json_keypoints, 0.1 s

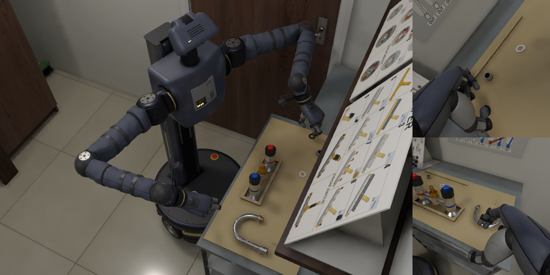R 459 -311 141, -20 46 -86, 91 42 1, 54, tips 15 12 124, 24 81 125, 7 81 125, -10 40 66, -22 39 59. L 486 243 73, 0 -1 -100, -100 7 0, 23, tips 16 -20 107, 17 -73 107, 6 -43 74, -10 -40 66, -21 -39 60. Base. Camera 1143 -833 1556, -49 40 -77, 69 73 -7
{"right": {"points": [483.1, -365.8, 244.7, 425.1, -326.1, 140.5, 492.5, -295.1, 141.2], "thumb": [15.3, 11.8, 124.2], "index": [23.8, 80.7, 125.2], "middle": [6.6, 81.3, 124.9], "ring": [-9.7, 40.3, 66.2], "little": [-21.6, 39.2, 59.0]}, "left": {"points": [485.3, 244.8, 192.7, 464.2, 244.7, 72.6, 507.3, 241.8, 72.8], "thumb": [16.2, -20.2, 106.6], "index": [16.6, -73.3, 107.2], "middle": [6.0, -43.4, 74.3], "ring": [-9.6, -40.3, 65.8], "little": [-21.4, -39.1, 60.0]}, "base": [0.0, 0.0, 0.000]}

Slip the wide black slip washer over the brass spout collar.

{"right": {"points": [483.1, -366.1, 244.6, 425.0, -326.6, 140.4, 492.6, -295.4, 141.2], "thumb": [15.4, 11.9, 124.2], "index": [23.7, 80.7, 125.2], "ring": [-9.8, 40.4, 65.7], "little": [-21.4, 39.2, 59.1]}, "left": {"points": [484.4, 269.1, 170.9, 462.7, 268.9, 50.9, 506.1, 268.3, 50.9], "thumb": [16.0, -20.2, 106.0], "index": [16.6, -73.4, 107.2], "middle": [6.0, -43.4, 74.7], "ring": [-10.5, -40.4, 65.8], "little": [-21.1, -39.1, 60.4]}}
